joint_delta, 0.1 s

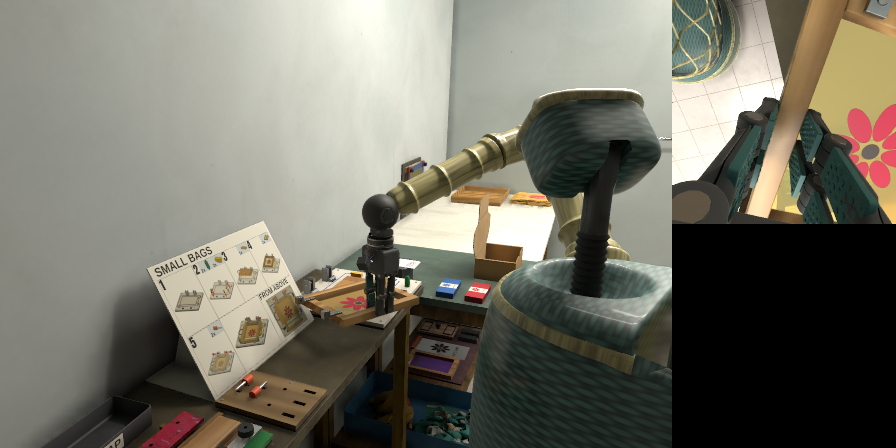R joints 145 40 46 126 -56 -68 -16, 558 -145 80, -2 0 -100, 98 -20 -2, 22. Torso joints 461. Camera -181 784 595, 67 -70 -25, -72 -69 -1

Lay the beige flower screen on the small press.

R518521466493490495550478
